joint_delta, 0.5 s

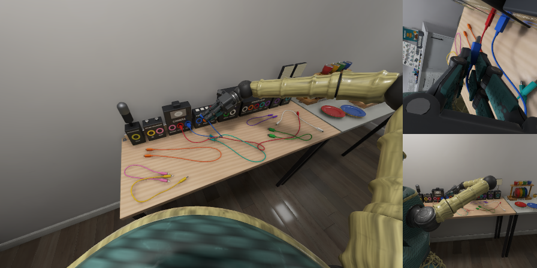R joints 112 38 58 100 -5 -58 -12, 667 19 990, -42 79 -45, 27 -36 -89, 10. Torso joints 565. Base. Head 5 46. Camera 131 6 1415, 70 6 -72, 8 -100 0

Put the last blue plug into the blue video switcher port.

R329564587521643587389490 B500500500
